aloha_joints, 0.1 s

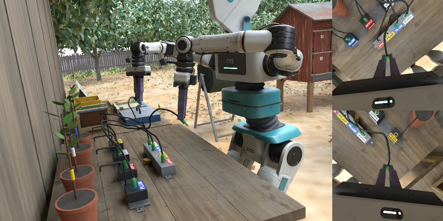R joints 118 49 -109 90 -73 84 8, 522 -274 1021, 12 7 -99, 50 -86 0, 13. L joints 112 39 -101 95 -75 84 14, 505 163 1012, 11 -10 -99, -65 -76 0, 13. Torso joints 337. Base. Camera 944 1036 1266, -39 -89 -23, -91 42 -9
[1.953, 0.678, -1.759, 1.653, -1.307, 1.460, 0.243, 0.10, 2.064, 0.861, -1.910, 1.577, -1.275, 1.471, 0.140, 0.10, 0.337, 0.000, 0.000, 0.000]

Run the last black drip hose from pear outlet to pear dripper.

[1.957, 0.707, -1.767, 1.727, -1.375, 1.347, 0.407, 0.00, 2.051, 0.862, -1.905, 1.598, -1.341, 1.357, 0.289, 0.00, 0.337, 0.000, 0.000, 0.000]
